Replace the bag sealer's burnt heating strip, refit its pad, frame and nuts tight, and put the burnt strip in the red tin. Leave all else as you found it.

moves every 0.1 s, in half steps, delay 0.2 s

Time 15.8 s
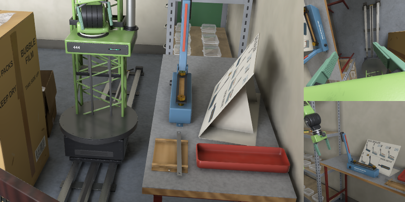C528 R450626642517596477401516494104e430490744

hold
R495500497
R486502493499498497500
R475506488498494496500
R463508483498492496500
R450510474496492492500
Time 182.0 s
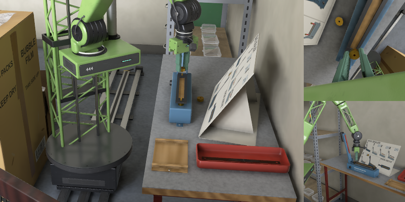C528 R536667628500600499420499440025e491506669

R503516507
R500514500
R500512500
R500508500
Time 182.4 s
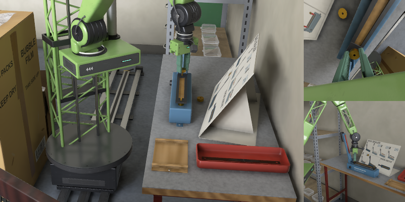C528 R537670631500600500421500439025e493507669

hold
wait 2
R500502500
R500506500500506500500
R500504500500534500500
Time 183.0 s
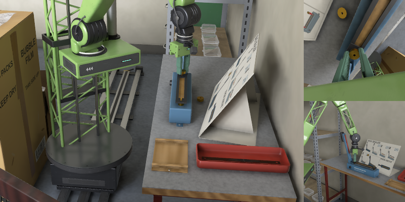C528 R537672631500600500421500439025e495507668

R500502500499564502500
R500502500499578502500
R500502500500582500500
R500500500500582500500
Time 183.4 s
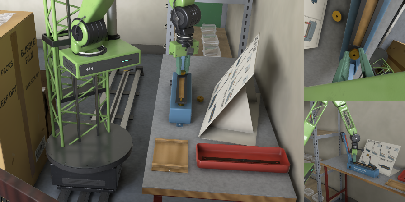C528 R537672631500600500408500460025e495508668

R500500500500582500500
R500502500500582500500
R500502500500582500500
R500502500500580500500
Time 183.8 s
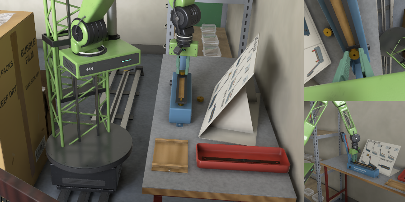C528 R537672631500600500402500521025e495508668

R500500500500580500500
R500500500502582501500
R500502500502582501500
R503502499500582500500
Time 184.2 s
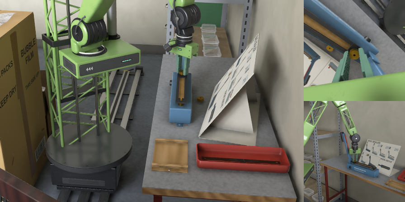C528 R537672631500600500432501574025e495508668

R503502499500582500500
R501500498500580500500
R501500498500580500500
R501500498502582501500
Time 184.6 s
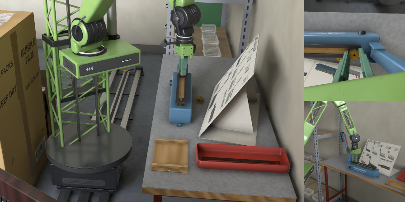C528 R537673631500600500488500599025e495508668

R501502498502582501500
R501502498500578500500
R501500498500570500500
R501502498500558500511
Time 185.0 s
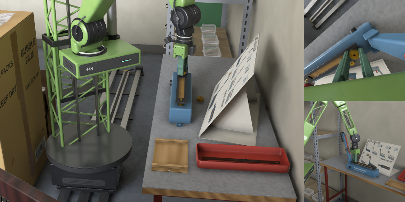C528 R537673631500600500548500588025e495508668

R501502498500532500500
R501500498500510500500
hold
hold
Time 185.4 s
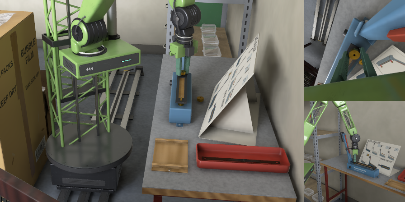C528 R537673631500600500579500562036e495508667

hold
R499500502500492500500
R499500502500462500500
R500500500500432500500
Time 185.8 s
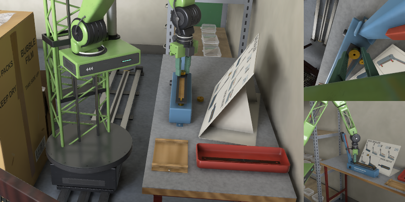C528 R537673631500600500578500563036e495508668

R500500500500420500500
R500500500500420500500
R500500500500420500500
R500500500500418500500
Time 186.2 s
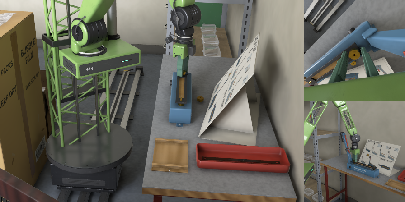C528 R537673631500600500533500594036e495508668

R500500500500418500500
R500500500500420500500
R500500500500420500500
R500500500500418500500
